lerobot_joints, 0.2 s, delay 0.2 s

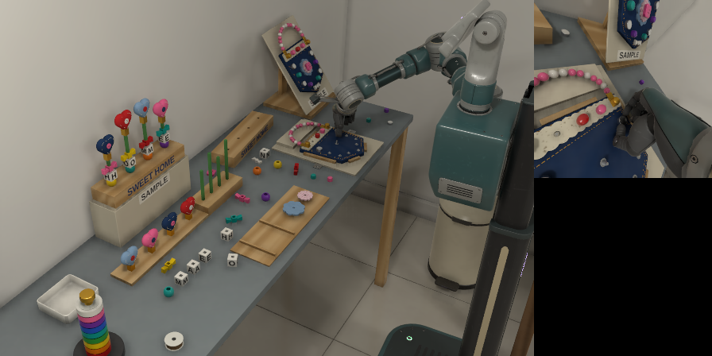R joints 90 62 -108 111 50 -90 119, 509 -325 23, 0 0 -100, 44 -90 0, 9, tips 18 29 106, 18 64 108, 6 43 72, -10 41 64, -21 39 58. Torso joints 619. Base. Camera -147 1460 1155, 38 -73 -57, -89 -46 0
{"j1.pos": 90.2, "j2.pos": 62.1, "j3.pos": -108.2, "j4.pos": 111.3, "j5.pos": 49.9, "j6.pos": -90.3, "j7.pos": 119.3, "grip.pos": 10, "thumb_x.pos": 17.5, "thumb_y.pos": 29.4, "thumb_z.pos": 106.2, "index_x.pos": 17.8, "index_y.pos": 63.9, "index_z.pos": 108.2, "middle_x.pos": 6.2, "middle_y.pos": 43.4, "middle_z.pos": 72.4, "ring_x.pos": -9.8, "ring_y.pos": 40.7, "ring_z.pos": 63.5, "little_x.pos": -21.3, "little_y.pos": 38.8, "little_z.pos": 58.3, "t1.pos": 619.0, "forward.pos": 0.0, "left.pos": 0.0, "turn_left.pos": 0.0}

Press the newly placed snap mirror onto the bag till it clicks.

{"j1.pos": 91.1, "j2.pos": 62.7, "j3.pos": -107.4, "j4.pos": 111.9, "j5.pos": 50.6, "j6.pos": -91.3, "j7.pos": 118.5, "grip.pos": 1, "thumb_x.pos": 17.2, "thumb_y.pos": 33.3, "thumb_z.pos": 106.5, "index_x.pos": 17.9, "index_y.pos": 56.7, "index_z.pos": 108.3, "middle_x.pos": 5.7, "middle_y.pos": 43.1, "middle_z.pos": 74.7, "ring_x.pos": -9.8, "ring_y.pos": 40.6, "ring_z.pos": 65.7, "little_x.pos": -21.2, "little_y.pos": 38.7, "little_z.pos": 59.6, "t1.pos": 619.0, "forward.pos": 0.0, "left.pos": 0.1, "turn_left.pos": 0.0}
